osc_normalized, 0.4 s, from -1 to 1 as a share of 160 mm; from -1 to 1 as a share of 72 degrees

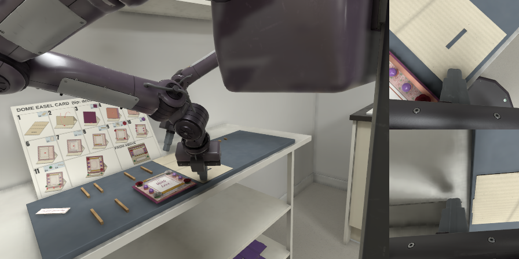R 634 -92 934, 0 42 -91, -100 0 0, 0. L 337 -18 933, 32 -39 -87, -77 -64 0, 0. Base. Camera -128 386 1221, 75 -62 -24, -65 -75 -8

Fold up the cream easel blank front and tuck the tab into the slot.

[0.003, -0.002, -0.003, 0.000, 0.000, 0.000, 1.00, 0.067, -0.002, -0.001, 0.000, 0.000, 0.000, 1.00, 0.000, 0.000, 0.000]
